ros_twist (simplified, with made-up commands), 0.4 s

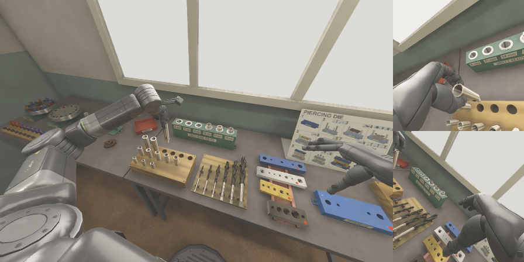R 385 -207 314, 24 29 -93, 81 46 36, 96, tips 15 -12 123, 21 106 124, 4 106 125, -13 107 122, -28 104 102. L 488 366 224, 0 0 -100, -88 -48 0, 22, tips 15 -29 124, 24 -66 125, 5 -66 125, -9 -41 57, -21 -41 52. Base. Head 21 41. Camera 69 32 626, 70 28 -65, 36 -93 0

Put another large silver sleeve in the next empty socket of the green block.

right_twist: {linear: {x: 0.003, y: -0.001, z: -0.001}, angular: {x: 0.00, y: 0.00, z: 0.00}}
right_gripper: {position: 0.096}
right_thumb: {thumb_x: 0.000, thumb_y: 0.000, thumb_z: 0.000}
right_index: {index_x: 0.000, index_y: 0.000, index_z: 0.000}
right_middle: {middle_x: 0.000, middle_y: 0.000, middle_z: 0.000}
right_ring: {ring_x: 0.000, ring_y: 0.000, ring_z: 0.000}
right_little: {little_x: 0.000, little_y: 0.000, little_z: 0.000}
left_twist: {linear: {x: 0.197, y: -0.108, z: 0.049}, angular: {x: 0.00, y: 0.00, z: -0.22}}
left_gripper: {position: 0.007}
left_thumb: {thumb_x: 0.000, thumb_y: 0.000, thumb_z: 0.000}
left_index: {index_x: 0.000, index_y: 0.000, index_z: 0.000}
left_middle: {middle_x: 0.000, middle_y: 0.000, middle_z: 0.000}
left_ring: {ring_x: -0.002, ring_y: -0.002, ring_z: -0.001}
left_little: {little_x: -0.001, little_y: -0.002, little_z: -0.004}
cmd_vel: {linear: {x: 0.000, y: 0.000}, angular: {z: 0.000}}
head: {pan: 0.00, tilt: 0.00}
